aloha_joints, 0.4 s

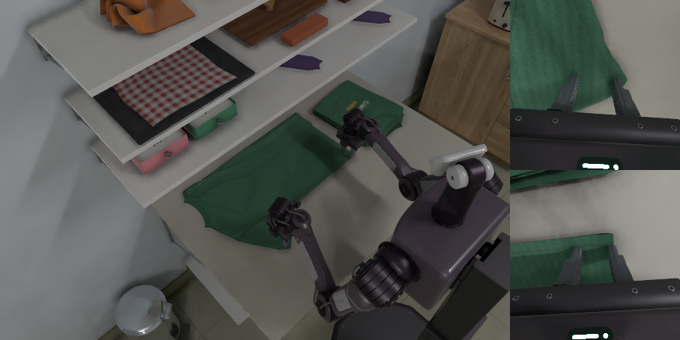R joints 34 7 14 64 -17 -98 -87, 607 -338 23, 1 0 -100, -100 2 -1, 35. L joints 16 6 -22 93 38 -108 73, 502 161 21, 1 0 -100, -100 2 -1, 45. Torso joints 755. Base. Camera -103 713 1495, 49 -37 -79, -67 -74 -6
[0.274, 0.105, -0.387, 1.622, 0.657, -1.890, 1.270, 0.41, 0.592, 0.114, 0.244, 1.123, -0.299, -1.716, -1.525, 0.32, 0.755, 0.000, 0.000, 0.000]

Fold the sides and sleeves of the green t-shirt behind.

[0.272, 0.102, -0.384, 1.616, 0.657, -1.882, 1.267, 0.41, 0.590, 0.115, 0.241, 1.113, -0.299, -1.704, -1.524, 0.32, 0.755, 0.000, 0.000, 0.000]
